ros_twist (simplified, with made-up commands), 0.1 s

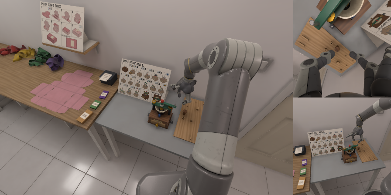R 644 -128 182, 3 1 -100, 96 26 3, 45, tips 0 -35 176, 30 124 157, 0 33 178, -30 125 157. Base. Camera 19 152 900, 67 -4 -74, -6 -100 0

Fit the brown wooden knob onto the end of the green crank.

twist: {linear: {x: -0.022, y: -0.096, z: -0.195}, angular: {x: -0.07, y: 0.00, z: -0.09}}
gripper: {position: 0.046}
thumb: {thumb_x: 0.000, thumb_y: 0.000, thumb_z: 0.000}
index: {index_x: 0.000, index_y: 0.000, index_z: 0.000}
middle: {middle_x: 0.000, middle_y: 0.000, middle_z: 0.000}
ring: {ring_x: 0.000, ring_y: 0.000, ring_z: 0.000}
cmd_vel: {linear: {x: 0.000, y: 0.000}, angular: {z: 0.00}}
